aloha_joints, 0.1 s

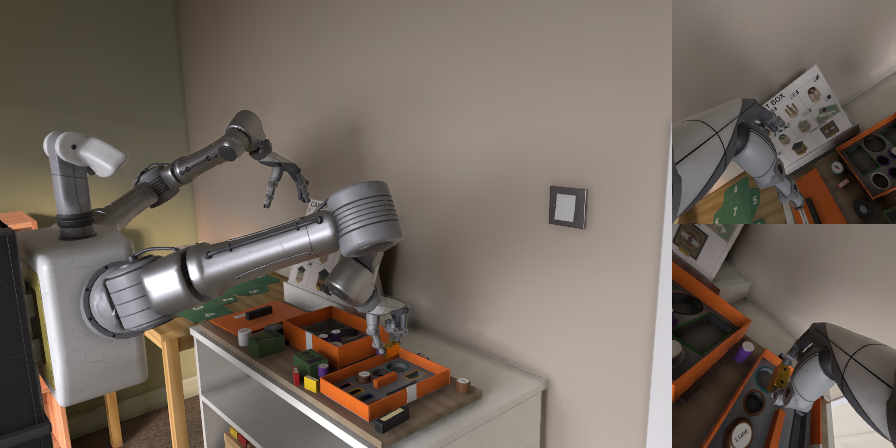R joints 100 67 -108 110 -128 46 -96, 641 -225 101, 12 1 -99, 99 4 12, 22, tips 14 24 134, 17 77 135, 7 48 68, -11 45 61. L joints 88 61 -49 113 75 -98 67, 648 186 389, 0 0 -100, -100 0 0, 104, tips 9 10 133, 25 -112 135, 6 -113 135, -11 -113 131. Torso joints 629. Base. Camera -212 -1167 665, 59 78 -21, 79 -61 -4
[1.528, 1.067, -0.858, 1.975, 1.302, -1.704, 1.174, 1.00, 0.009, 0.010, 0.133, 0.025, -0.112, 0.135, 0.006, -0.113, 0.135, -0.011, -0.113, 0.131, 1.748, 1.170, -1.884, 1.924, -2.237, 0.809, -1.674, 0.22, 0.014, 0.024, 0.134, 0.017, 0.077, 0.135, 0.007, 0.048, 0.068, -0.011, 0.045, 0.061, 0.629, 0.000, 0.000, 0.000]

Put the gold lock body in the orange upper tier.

[1.527, 1.068, -0.858, 1.976, 1.302, -1.704, 1.175, 1.00, 0.009, 0.010, 0.133, 0.025, -0.112, 0.135, 0.006, -0.113, 0.135, -0.011, -0.113, 0.131, 1.718, 1.200, -1.916, 1.844, -2.229, 0.732, -1.726, 0.07, 0.016, 0.046, 0.128, 0.019, 0.055, 0.129, 0.007, 0.048, 0.068, -0.011, 0.046, 0.060, 0.629, 0.000, 0.000, 0.000]
